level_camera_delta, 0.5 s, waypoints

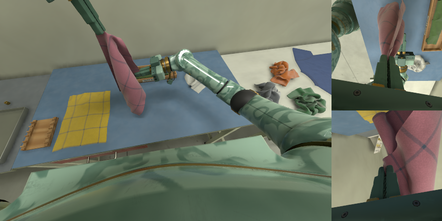R -129 368 390, -96 25 -9, 10 2 -100, 2. L -180 156 333, 24 97 -3, 14 0 99, 2. Base. Camera 1471, 0 88 47, 100 0 0

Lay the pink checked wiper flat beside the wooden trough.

R641412405514486438503 L513507404499497493499 B500500500
